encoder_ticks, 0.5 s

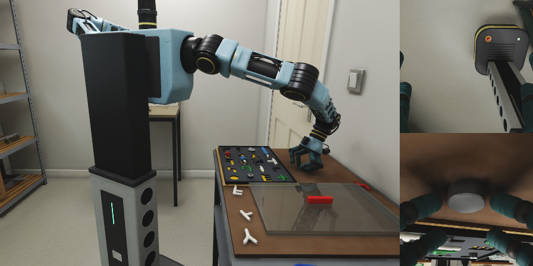R joints 40 72 -69 64 103 -86 116, 323 -497 20, -36 32 -88, -66 -75 0, 36, tips 19 -26 111, 19 26 110, -19 26 111, -19 -26 110. L joints -9 121 14 127 -63 75 -51, 368 299 294, 0 0 -100, 0 -100 0, 112, tips 19 66 131, 19 -66 131, -19 -66 131, -19 66 131. Torso joints 793. Base. Camera -645 -620 430, 83 49 -29, 51 -86 1
2508,2870,1267,2775,3219,1072,3367,36,19,-26,111,19,26,110,-19,26,111,-19,-26,110,1944,3421,2210,3488,1330,2903,1471,112,19,66,131,19,-66,131,-19,-66,131,-19,66,131,793,0,0,2048

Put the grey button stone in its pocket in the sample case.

2507,2871,1267,2777,3220,1073,3367,29,19,-22,109,19,22,109,-19,21,109,-19,-21,109,1944,3421,2210,3488,1330,2903,1471,112,19,66,131,19,-66,131,-19,-66,131,-19,66,131,793,0,0,2048
